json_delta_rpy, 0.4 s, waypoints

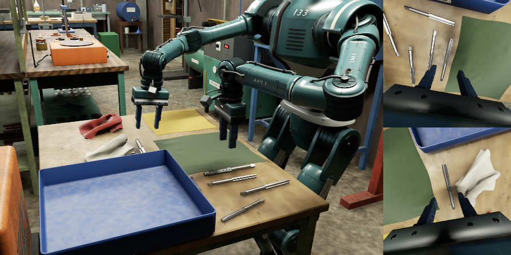R 580 -75 101, 13 -1 -99, 99 -5 13, 51. L 400 143 107, 1 0 -100, -5 -100 0, 51. Base. Camera 873 958 518, -37 -85 -37, -92 40 2

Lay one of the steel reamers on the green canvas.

{"right": {"position": {"x": 13.6, "y": 1.6, "z": -69.7}, "rotation": {"roll": 0.0, "pitch": -0.1, "yaw": -0.1}, "grip": 0.25}, "left": {"position": {"x": -0.6, "y": 0.6, "z": -72.9}, "rotation": {"roll": 0.0, "pitch": 0.0, "yaw": 0.1}, "grip": 0.29}, "base": {"forward": -0.2, "left": 0.1, "turn_left": 0.0}}
